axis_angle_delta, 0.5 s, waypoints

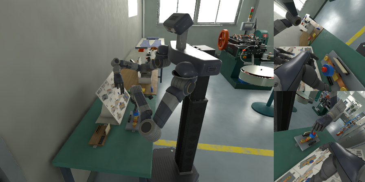R 417 -256 193, 0 0 -100, -16 99 0, 96, tips 15 -12 123, 24 106 124, 6 106 125, -10 40 66, -21 39 60. L 314 -54 137, 19 -5 -98, 27 96 0, 62, tips 15 6 124, 15 -99 125, 6 -43 73, -10 -40 65, -21 -38 58. Base. Camera 404 918 805, -9 -88 -47, -99 11 -2

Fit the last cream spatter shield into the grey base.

right position: 0.0 -0.2 0.0; rotation: -0.85 0.46 -0.26 0.3; thumb: 0.0 0.0 0.0; index: 0.0 0.0 0.0; middle: 0.0 0.0 0.0; ring: 0.0 0.0 0.0; little: -0.1 0.0 0.0
left position: 9.3 7.4 -0.2; rotation: 0.25 0.95 0.19 6.1; gripper: 6.2; thumb: 0.0 0.0 0.0; index: 0.0 0.1 0.0; middle: 0.0 0.0 0.0; ring: 0.0 0.0 0.1; little: 0.0 0.0 0.1
base: 0.1 0.0 0.0
